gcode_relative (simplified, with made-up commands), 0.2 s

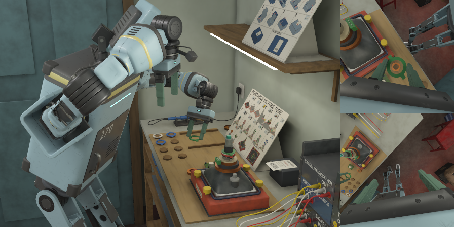R 403 -182 526, 0 0 -100, 0 -100 0, 110. L 345 292 197, -12 -49 -86, -97 23 1, 51. Base. Camera 844 -1352 926, -33 88 -34, 94 34 -2

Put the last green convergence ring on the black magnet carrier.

T2 G91 G1 X31.1 Y-21.0 Z28.1 A0.0 B0.0 C0.0 S40.9
